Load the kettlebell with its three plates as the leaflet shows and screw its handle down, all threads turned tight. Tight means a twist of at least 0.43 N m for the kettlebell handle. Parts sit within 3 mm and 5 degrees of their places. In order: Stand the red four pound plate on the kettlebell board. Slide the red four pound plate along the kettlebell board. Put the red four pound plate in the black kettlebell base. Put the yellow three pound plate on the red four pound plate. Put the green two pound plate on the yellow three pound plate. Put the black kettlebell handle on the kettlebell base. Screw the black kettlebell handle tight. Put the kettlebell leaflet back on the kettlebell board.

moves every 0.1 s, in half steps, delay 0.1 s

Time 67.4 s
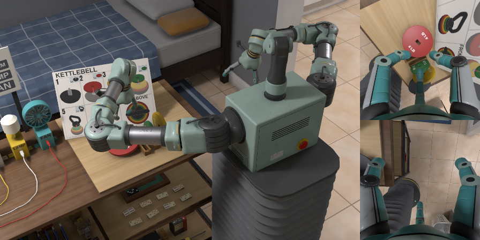C540 R560783662481593532598516510142t500416646i572542646m427542646e639736658 L431784607482597519440474576046t500531647i527485647m473484647e427744529

Lt500541501i536479501m464479501
Lt500563489i556468489m444467489
Lt500559479i555468479m445468479
Lt500539479i537479479m463479479
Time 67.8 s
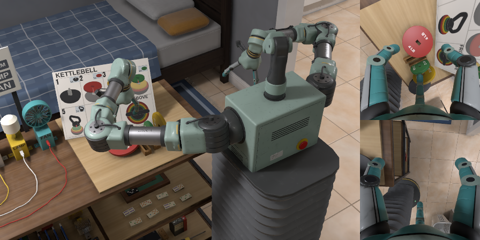C540 R559783662481593532598516510142t500416646i572542646m427542646e639736658 L431784607482597519440474576121t500570648i558466649m441466649e427744529

hold
hold
Lt500505495
Lt500502497
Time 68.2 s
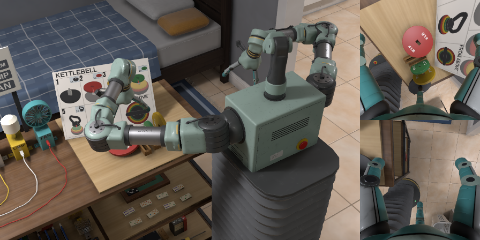C540 R559783662481593532598516510142t500416646i572542646m427542646e639736658 L431784607482597519440474576142t500607630i593447631m406446629e427744529

L500496500t500496503i495503503m505503503
L494498505500498496500t500489509i489506508m512507508
L485500510499496492500t500488510i489506509m511506509
L475510515498492484500t500487509i491505507m510506508
